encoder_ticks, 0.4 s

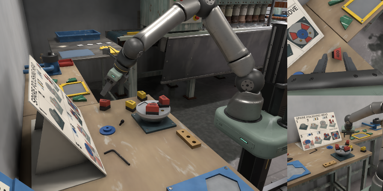R joints 55 33 53 101 -67 43 -109, 619 -218 93, 43 -35 -83, -63 -77 0, 42. Torso joints 432. Base. Camera 842 655 471, -38 -83 -41, -91 41 1
2677,2429,2651,3200,1287,2536,811,42,432,0,0,2048

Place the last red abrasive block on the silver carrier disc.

2657,2467,2616,3180,1256,2525,825,42,432,0,0,2048
